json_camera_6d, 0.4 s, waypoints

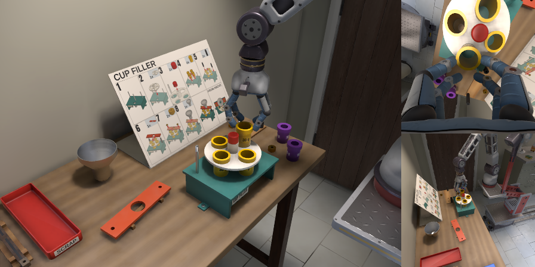R 123 -33 922, -1 85 52, -95 -17 26, 41, tips 18 -27 147, 18 29 147, -18 18 145, -18 -20 145. Base. Camera 657, -1 -84 -55
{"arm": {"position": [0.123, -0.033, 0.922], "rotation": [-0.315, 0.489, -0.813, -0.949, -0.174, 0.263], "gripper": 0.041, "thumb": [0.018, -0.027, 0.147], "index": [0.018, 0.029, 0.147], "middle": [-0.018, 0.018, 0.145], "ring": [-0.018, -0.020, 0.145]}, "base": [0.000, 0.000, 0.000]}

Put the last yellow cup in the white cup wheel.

{"arm": {"position": [0.124, -0.006, 0.940], "rotation": [-0.315, 0.489, -0.814, -0.949, -0.174, 0.263], "gripper": 0.025, "thumb": [0.018, -0.021, 0.146], "index": [0.019, 0.020, 0.145], "middle": [-0.018, 0.019, 0.145], "ring": [-0.018, -0.020, 0.145]}, "base": [0.000, 0.000, 0.000]}
